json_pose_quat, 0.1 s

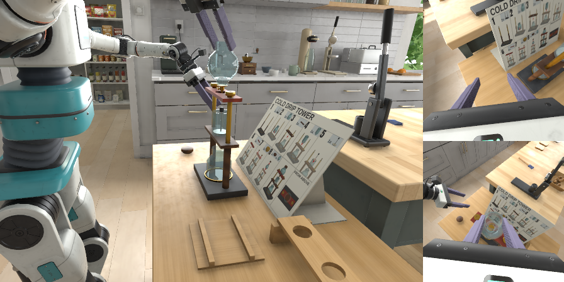R 514 -58 445, 53 28 -80, 47 -88 0, 49. L 581 194 211, 54 -30 -79, -49 -87 0, 80. Base. Camera 246 -810 448, 29 89 -35, 95 -30 3
{"right": {"position": [0.514, -0.058, 0.445], "rotation": [0.077, -0.921, -0.228, -0.306], "gripper": 0.049}, "left": {"position": [0.581, 0.194, 0.211], "rotation": [0.083, 0.914, -0.241, 0.316], "gripper": 0.080}, "base": [0.000, 0.000, 0.000]}

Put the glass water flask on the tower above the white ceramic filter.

{"right": {"position": [0.514, -0.058, 0.428], "gripper": 0.044}, "left": {"position": [0.581, 0.194, 0.212]}}
